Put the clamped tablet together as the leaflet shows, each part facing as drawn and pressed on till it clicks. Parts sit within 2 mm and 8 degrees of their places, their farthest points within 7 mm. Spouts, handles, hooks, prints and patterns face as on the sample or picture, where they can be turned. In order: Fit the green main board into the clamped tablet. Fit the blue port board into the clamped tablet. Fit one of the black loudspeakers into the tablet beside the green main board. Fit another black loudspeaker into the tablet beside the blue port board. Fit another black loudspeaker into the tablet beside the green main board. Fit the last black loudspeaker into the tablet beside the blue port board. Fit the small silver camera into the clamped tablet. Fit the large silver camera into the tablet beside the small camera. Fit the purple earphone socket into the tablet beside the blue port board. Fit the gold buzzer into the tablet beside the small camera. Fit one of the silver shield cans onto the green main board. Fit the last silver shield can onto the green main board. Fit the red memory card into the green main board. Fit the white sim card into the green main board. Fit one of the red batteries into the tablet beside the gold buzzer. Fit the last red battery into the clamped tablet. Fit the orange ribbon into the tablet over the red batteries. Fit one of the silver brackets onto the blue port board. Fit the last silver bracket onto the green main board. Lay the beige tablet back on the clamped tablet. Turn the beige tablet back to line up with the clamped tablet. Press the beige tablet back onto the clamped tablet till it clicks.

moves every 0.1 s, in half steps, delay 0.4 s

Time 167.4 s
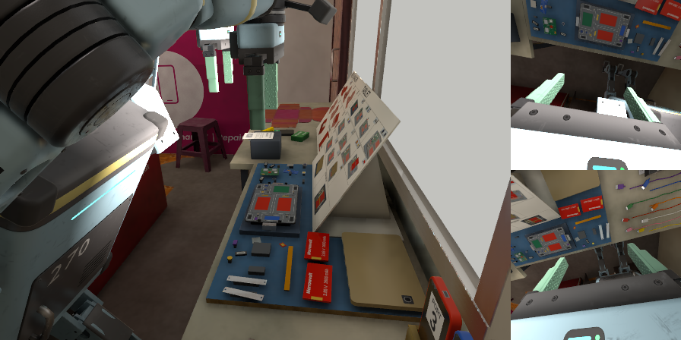C523 R503531375501600499480499402110e466503313 L480531446500600500480500402110e426496496

hold
R500494500e506504500 L500494500e515508512
R498480499e514504503 L497480501e535512527
R497464501e515494505 L497464501e543502530
R499450502499500497500e511482510 L499452502499500497500e535486521
R498442499e505474515 L498444499e527474514
R498448499e500470511 L498450499e519468507
R500458500e500470506 L498460499e511466504
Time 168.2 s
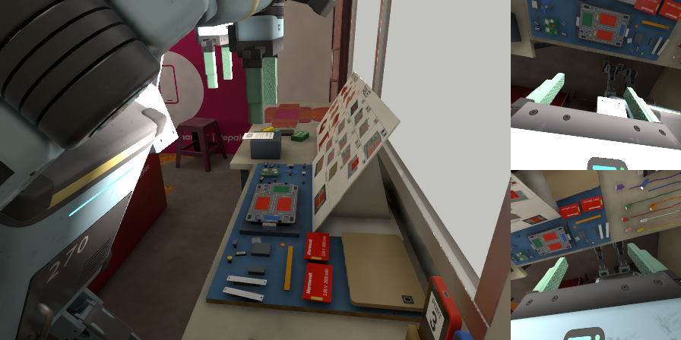C523 R503528375501600499480500402110e467503313 L480528447500600500480500402110e429497499

R502462501e498468506 L500462500e509464503
R502466501e497466503 L502464501e511462504
R503480499501500503500e497470497 L504476499499500502500e511466506
R504498499 L505496498501500503500e511484504
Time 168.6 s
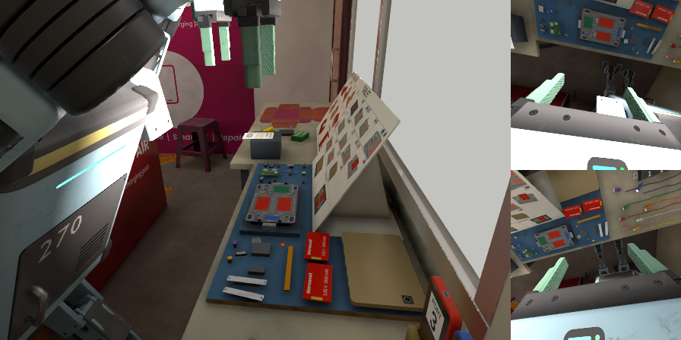C523 R502516375502600499480499402110e468498315 L479516447501600500480500402110e435492502

R504506499
hold
hold
hold
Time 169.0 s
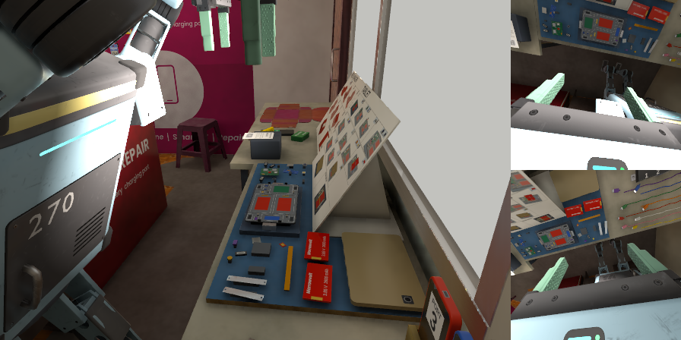C523 R503510375501600499480500402110e468490316 L480510447500600500480500402110e437484504

hold
B500503500
B500508501
B500513502
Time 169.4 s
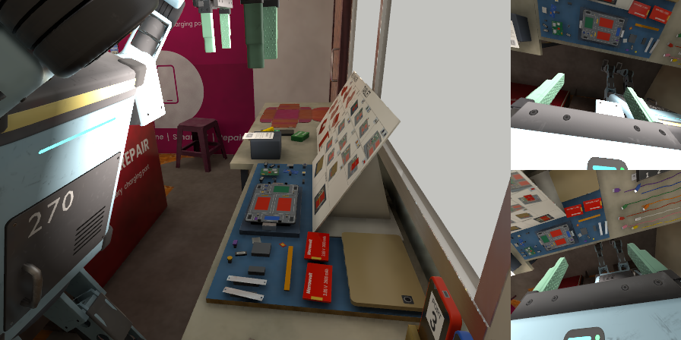C523 R503511375500600499480500402110e468491316 L480510446500600500480500402110e438484504

B500518502
L501500504 B500523503
B499527503
B499530504
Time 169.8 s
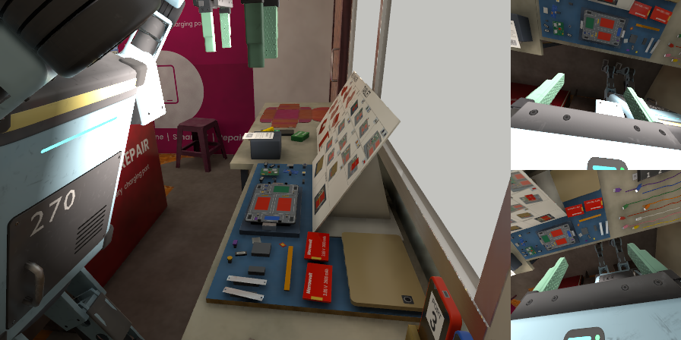C523 R503511377501600500480500402110e468491317 L480510448500600501480501402110e438484505

B500533504
B500535504
B500536504
B499536504
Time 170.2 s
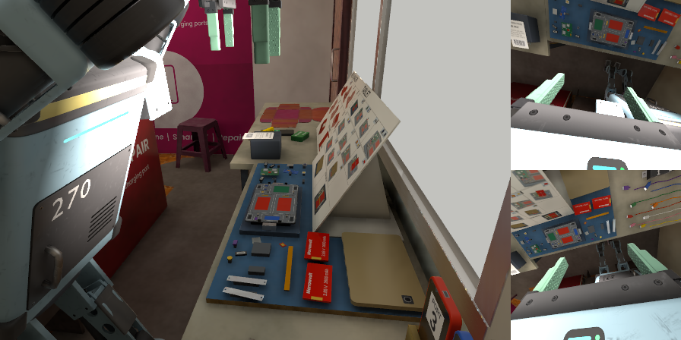C523 R505511389501600500481500402110e470491327 L482510460500600501481501402110e439484515

B499535504
B499534504
B500533504
B500531504
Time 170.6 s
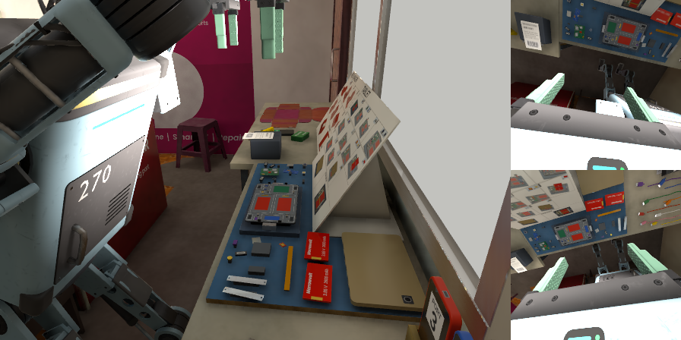C523 R508511403501600500482500402110e474491343 L484510474500600500482500402110e440484530

B500527504
B500523503
B500518502
B500514501
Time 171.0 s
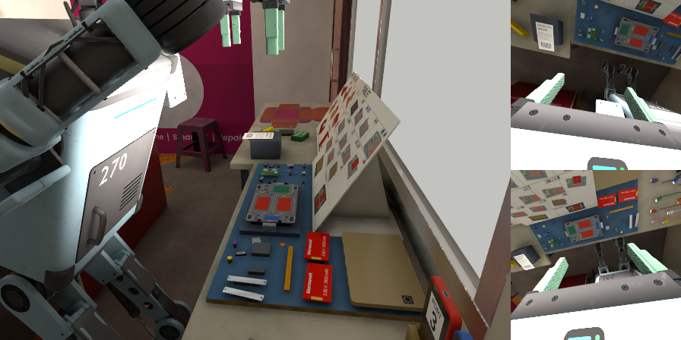C523 R511511422501600499484500401110e477490359 L485510492500600500483500401110e441484546

B500509501
hold
hold
hold
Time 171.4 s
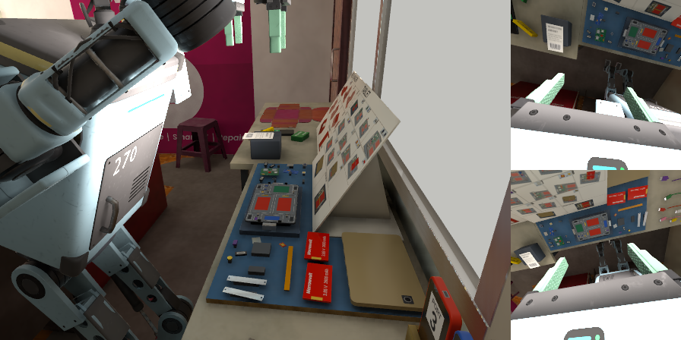C523 R512511432501600499485499401110e479490370 L486510502500600500484500401110e442484556

E496507
E483530
E465561
E451586
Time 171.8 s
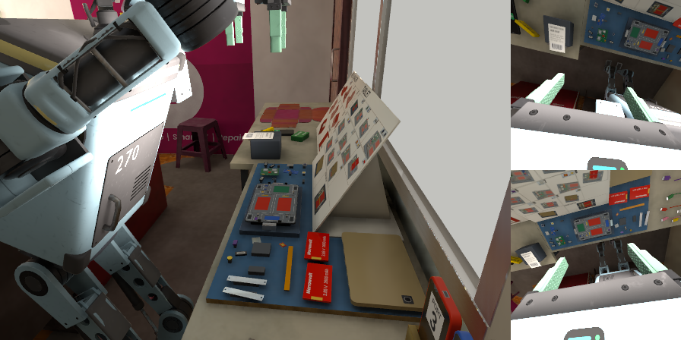C523 R512511433501600499485500401110e480490372 L486510503500600500484500401110e442484559

E447593
E456576
hold
hold
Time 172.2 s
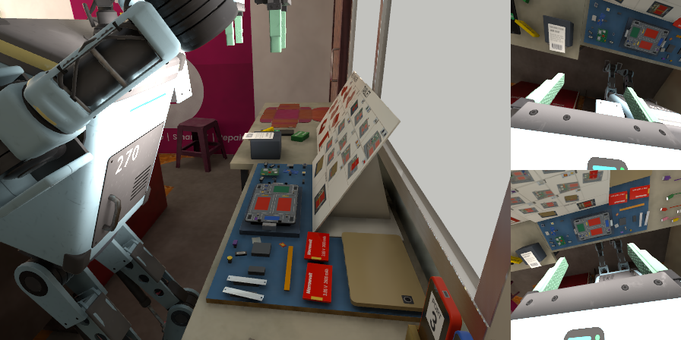C523 R512511434501600499485500401110e480490372 L486510504500600500484500401110e442484559

hold
hold
hold
hold
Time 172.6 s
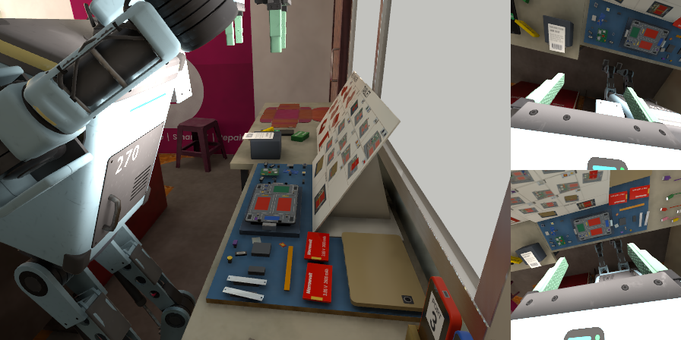C523 R512511434501600500485500401110e480490372 L486510503500600500484500401110e442484559

hold
R497510492e500498484
R494524481e496494461
R490544461e493490435
R484562444e487490414
R480580429e491508400
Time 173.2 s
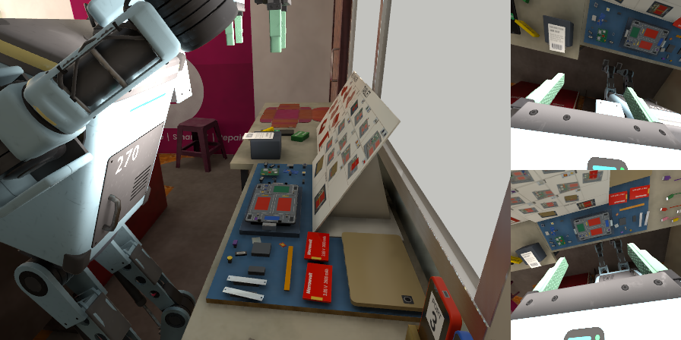C523 R512511433501600499485500401110e480490372 L486510503500600500484500401110e442484559

R474590423
R475594421
R475594419
R475592419
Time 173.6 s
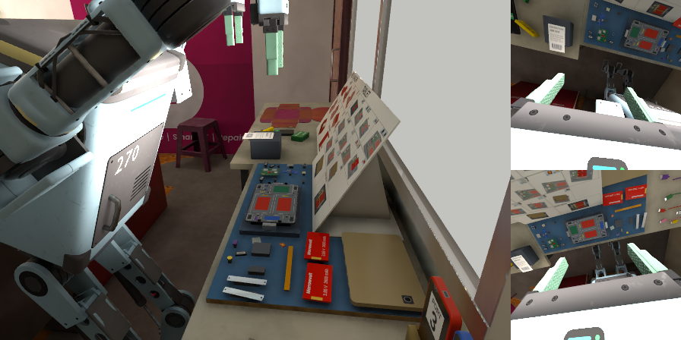C523 R510522424501600499485499401110e478489359 L486510503500600500484500401110e442484559

R475594419e475546415
R475594421
R475592421
R475592421
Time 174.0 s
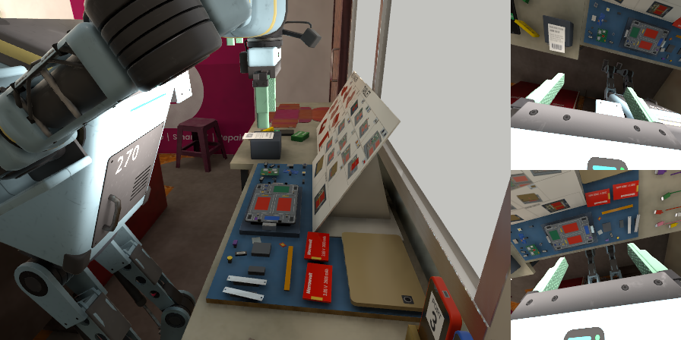C523 R505540408501600500485500401110e477498337 L487510503500600500484500401110e442484559

R477592421
R478584427500502502500
R481572439
R487550458
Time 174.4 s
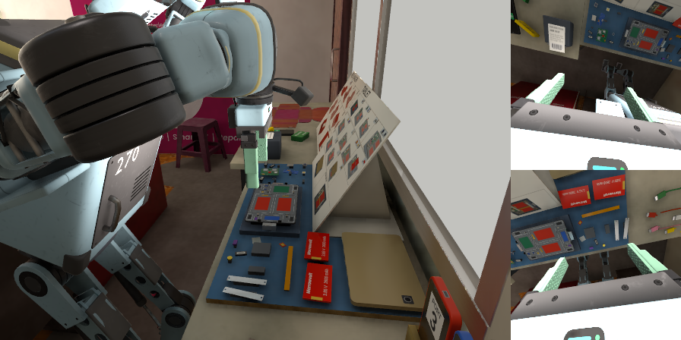C523 R500561391501600500485500401110e471509318 L486510503500600500484500401110e442484558

R491530475
R495512487
hold
R502500500
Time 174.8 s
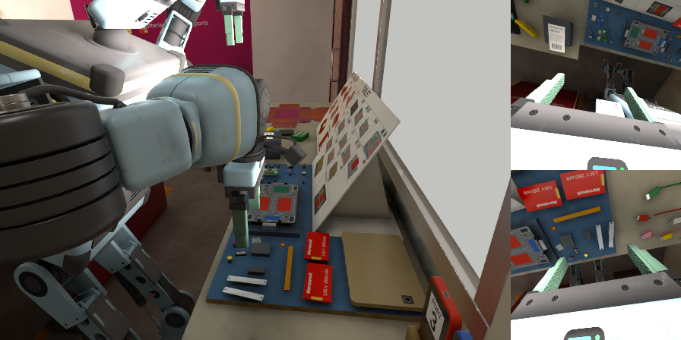C523 R494581374500600500484500401110e461521305 L486510503500600500484500401110e442484558

hold
hold
hold
hold
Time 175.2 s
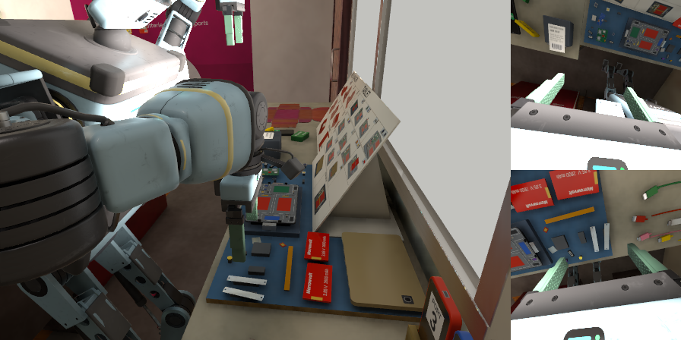C523 R494583371500600500484500401110e459524302 L486510503500600500484500401110e442484558

R500500502
hold
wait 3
L502502502
L503504506498498500500
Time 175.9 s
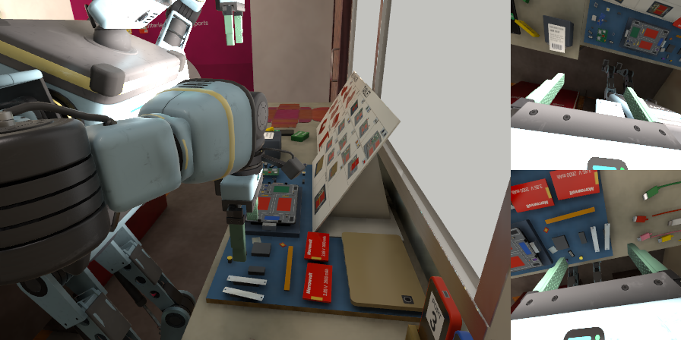C523 R494583372500600500484500401110e459524302 L486510503500600500484500401110e442484558

L505506513498494500500e493506509
L506508519498492500500e489508511
L508512521496492498500e489514513
R500500500 L509518525496490498500e488522515
L509518529496488500500e488524517
L511522531494488499500e490526517
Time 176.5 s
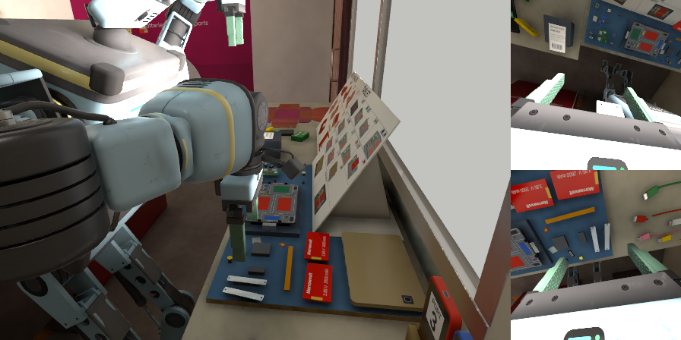C523 R494583372500600500484500401110e459523302 L487511505500600499487499401110e441485560

L514526534494486499500e488530521
L514532534494486499500e490536521
L514538534494486499500e490540521
L514542534492486499500e492544521
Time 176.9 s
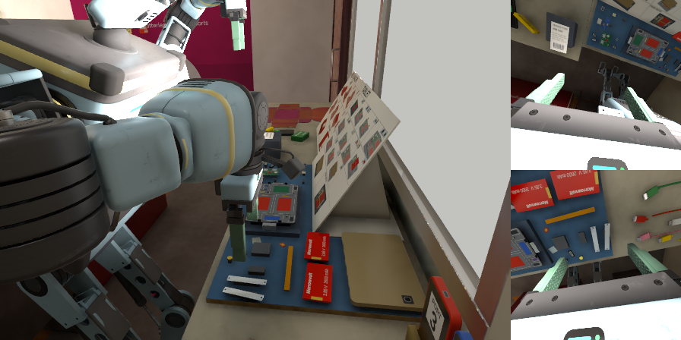C523 R494583372500600500484500401110e459523302 L489515511501600496495496400110e439490563

L515546532492488501500e496546522
L517550528494490501500e500548520
L520554522494490501500e504550517
L518558516492490503500e506552515
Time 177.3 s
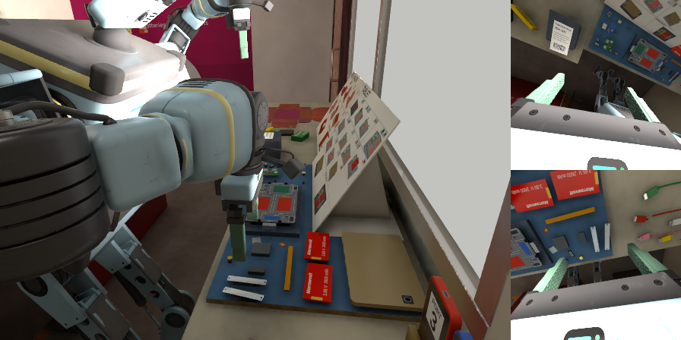C523 R494583372500600500484500401110e459523302 L492523518502600491505491401110e437497567

L519560510494494503500
L522562504494496503500e517552510
L523566494496498504500e523552507
L521564488496500504500e528552503
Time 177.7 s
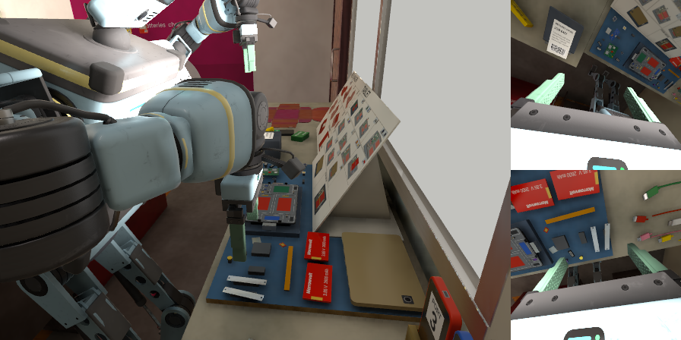C523 R494583372500600500484500401110e459523302 L496534524502599485514485402110e436508572

L522562480498502504500e532550502
L523560474498504502500e536544500
L521558470500506502500e537542494
L520554466502508502500e541538492
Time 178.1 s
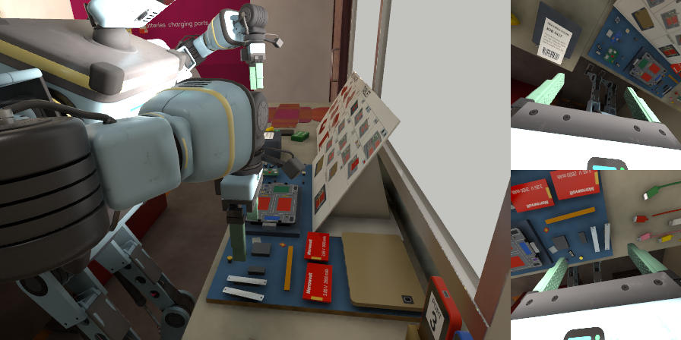C523 R494583372500600500484500401110e459523302 L501548524499598481516481403110e440520574

L521552460502508500500e544532489
L519546458504510500500e544524489
L517542458506512501500e544520487
L515538457506512499500e544516483
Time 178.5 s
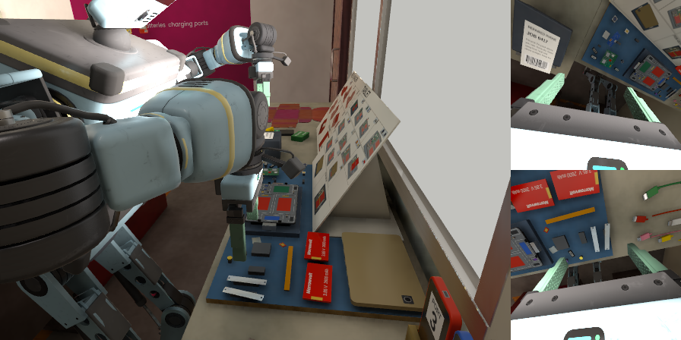C523 R494583372500600500484500401110e459523302 L505560519497598479514480403110e448530574

L515534459506512497500e542510481
L512534463506512497500e538506482
L510528465508512497500e538502482
L510524469508510497500e534500484
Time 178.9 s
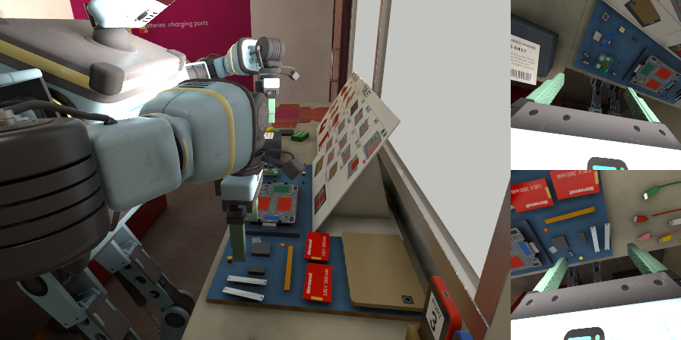C523 R494583372500600500484500401110e459523302 L510571509495598483505484401110e457536571

L509520473508510497500e530498485
L507518475508510497500e528496485
L506514479506510497500e524494487
L504512482506508497500e519494488
